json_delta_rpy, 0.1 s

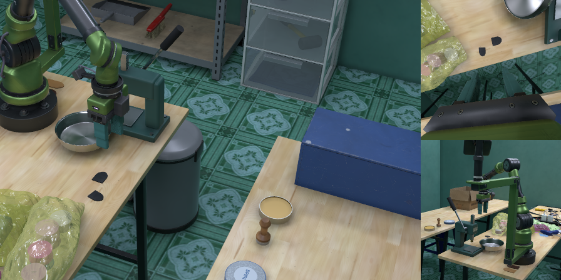R 361 -193 179, 0 0 -100, 10 99 0, 50. Camera 979 -1319 1176, -25 75 -62, 93 35 5

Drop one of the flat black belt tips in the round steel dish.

{"arm": {"position": {"x": -7.2, "y": -4.9, "z": -21.1}, "rotation": {"roll": 0.0, "pitch": 0.0, "yaw": -1.2}}}
